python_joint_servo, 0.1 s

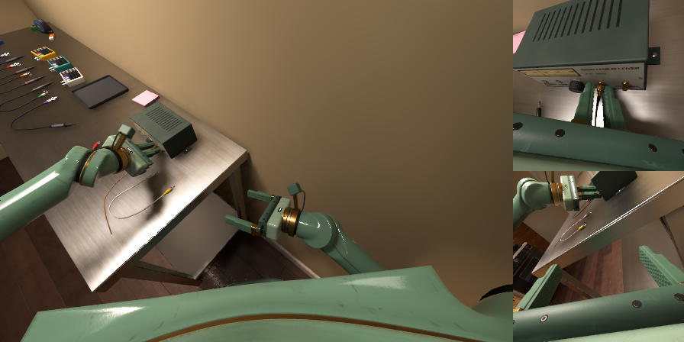R joints -6 23 -34 121 -125 32 -35, 343 12 873, 46 87 -19, 75 -50 -43, 110. L joints 35 59 -47 110 -160 45 -15, 559 284 889, 75 -25 -61, -61 -61 -50, 14. Torso joints 322. Head -6 57. Camera 142 -7 1345, 55 -6 -84, -10 -100 0
right.servo_j([-0.105, 0.405, -0.587, 2.109, -2.189, 0.564, -0.611])
right.gripper.move(0.110)
left.servo_j([0.618, 1.036, -0.822, 1.914, -2.794, 0.793, -0.266])
left.gripper.move(0.014)
torso.move(0.322)
head.move(-0.100, 0.988)

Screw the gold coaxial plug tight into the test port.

left.servo_j([0.667, 1.050, -0.845, 1.877, -2.605, 0.784, -0.327])
